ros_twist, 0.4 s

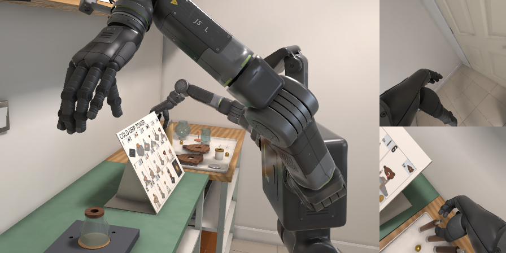R 457 -693 162, 4 0 -100, 100 9 4, 30, tips 15 24 125, 24 69 126, 7 69 125, -10 41 66, -21 39 60. L 519 480 467, 0 0 -100, -47 -88 0, 96, tips 15 12 123, 21 -106 124, 4 -106 125, -13 -107 122, -28 -104 102. Base. Camera 404 1067 597, -5 -97 -23, -100 4 6

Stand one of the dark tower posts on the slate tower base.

right_twist: {linear: {x: 0.000, y: -0.001, z: -0.060}, angular: {x: 0.00, y: 0.00, z: 0.00}}
right_gripper: {position: 0.025}
right_thumb: {thumb_x: 0.000, thumb_y: 0.009, thumb_z: 0.001}
right_index: {index_x: 0.000, index_y: -0.008, index_z: 0.001}
right_middle: {middle_x: 0.000, middle_y: -0.005, middle_z: 0.000}
right_ring: {ring_x: 0.000, ring_y: 0.000, ring_z: 0.000}
right_little: {little_x: 0.000, little_y: 0.000, little_z: 0.000}
left_twist: {linear: {x: 0.000, y: 0.000, z: 0.000}, angular: {x: 0.00, y: 0.00, z: 0.00}}
left_gripper: {position: 0.096}
left_thumb: {thumb_x: 0.000, thumb_y: 0.000, thumb_z: 0.000}
left_index: {index_x: 0.000, index_y: 0.000, index_z: 0.000}
left_middle: {middle_x: 0.000, middle_y: 0.000, middle_z: 0.000}
left_ring: {ring_x: 0.000, ring_y: 0.000, ring_z: 0.000}
left_little: {little_x: 0.000, little_y: 0.000, little_z: 0.000}
cmd_vel: {linear: {x: 0.000, y: 0.000}, angular: {z: 0.000}}
